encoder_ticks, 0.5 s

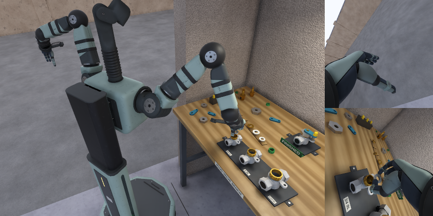R joints 152 30 -68 126 -54 4 -63, 327 -472 95, 8 -1 -100, 100 1 8, 10, tips 15 24 91, 15 55 91, 5 38 53, -8 36 47. L joints 167 10 -115 111 -43 -23 -7, 75 629 319, 0 3 -100, -31 -95 -2, 81, tips 13 10 103, 18 -89 104, 3 -89 105, -11 -90 102. Torso joints 717. Base. Camera -465 -700 810, 62 53 -58, 61 -79 -7
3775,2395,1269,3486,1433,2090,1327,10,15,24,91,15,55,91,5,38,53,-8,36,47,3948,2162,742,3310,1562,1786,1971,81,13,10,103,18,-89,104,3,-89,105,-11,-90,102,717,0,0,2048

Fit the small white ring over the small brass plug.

3771,2393,1273,3476,1437,2059,1358,0,15,30,88,16,49,89,5,38,54,-8,36,46,3947,2162,742,3311,1562,1787,1971,81,13,10,103,18,-89,104,3,-89,105,-11,-90,102,717,0,0,2048
